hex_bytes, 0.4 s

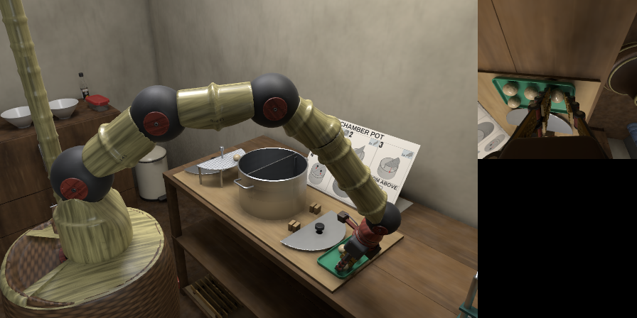R 289 815 874, -15 90 41, -75 17 -64, 29. Base. Camera 860, -1 46 89, 100 3 0

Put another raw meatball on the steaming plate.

6DD7C668F800800800C75800800800
